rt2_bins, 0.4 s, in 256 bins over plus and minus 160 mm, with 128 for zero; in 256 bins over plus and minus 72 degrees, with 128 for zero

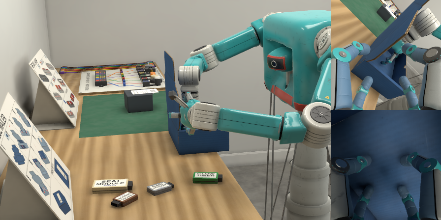R 443 11 815, -1 1 -100, -42 91 1, 60, tips 0 -37 123, 36 0 123, 0 36 123, -37 0 123. L 491 234 957, 10 -97 -21, 2 -21 98, 67, tips 0 40 123, 39 0 123, 0 -40 123, -40 0 123. Base. Camera 713 1724 1372, -10 -96 -26, -99 12 -4

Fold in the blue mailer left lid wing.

0 128 128 128 128 128 128 132 128 128 128 128 128 128 128 129 128 128 128 128 89 98 128 128 128 142 120 128 128 128 128 128 128 128 128 128 128 128 128 128 128 128
